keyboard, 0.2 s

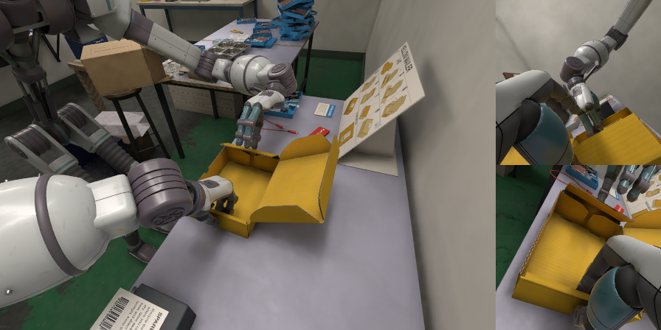R -105 492 318, -2 100 -3, 58 4 82, 3, tips 15 44 151, 26 66 152, 6 71 152. L -15 402 509, -27 74 -61, 29 67 69, 91, tips 22 -4 154, 30 -115 155, 6 -115 154. Base. Camera 533, -4 70 72, 100 5 0

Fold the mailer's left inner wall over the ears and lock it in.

R> x3 L> d1 f2 w3 k1 x7 thumb 0 -3 0 index 0 3 0 middle 0 3 0
